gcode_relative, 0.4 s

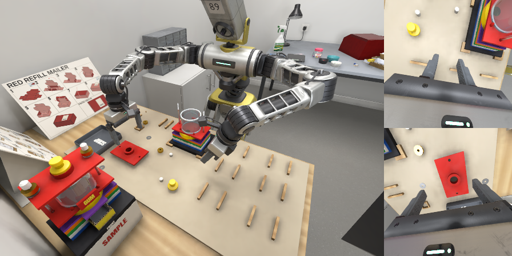R 602 -177 944, -1 0 -100, 100 -3 -1, 106. L 538 143 932, 0 -47 -88, -100 -1 0, 42. Base. Camera 930 335 1398, -66 -43 -62, -52 85 -3

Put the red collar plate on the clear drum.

T1 G91 G1 X13.0 Y-13.0 Z-53.2 A0.0 B0.0 C0.9 S105.6
